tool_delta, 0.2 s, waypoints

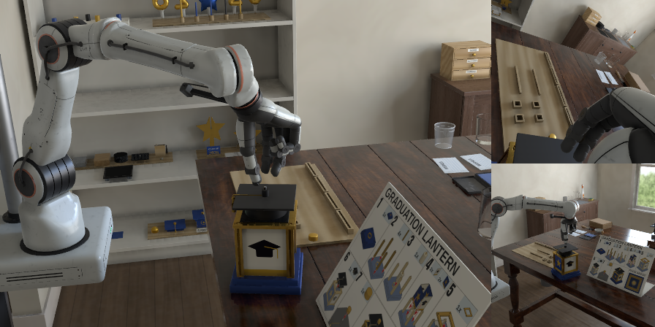R 17 516 1263, 1 100 3, 56 -3 83, 34, tips 21 39 177, 34 95 178, 9 94 178, -14 57 94, -30 56 84. Base. Camera 778, -1 37 93, 100 4 0

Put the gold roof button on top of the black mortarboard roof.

R500502495500500500498t500501500i499498500m500499500r500500499l500500500
